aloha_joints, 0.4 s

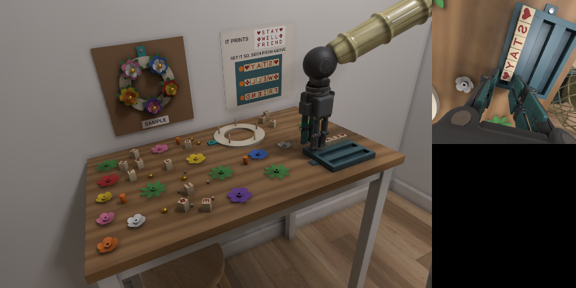R joints 125 49 45 123 -79 -65 -18, 614 -230 832, 0 0 -100, -99 16 0, 31. Torso joints 528. Base. Camera 123 391 1235, 77 -44 -46, -53 -84 -9
[2.188, 0.862, 0.788, 2.146, -1.380, -1.130, -0.321, 0.28, 0.528, 0.000, 0.000, 0.000]

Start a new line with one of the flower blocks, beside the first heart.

[2.181, 0.830, 0.844, 1.998, -1.291, -1.190, -0.512, 0.28, 0.530, 0.000, 0.000, 0.000]
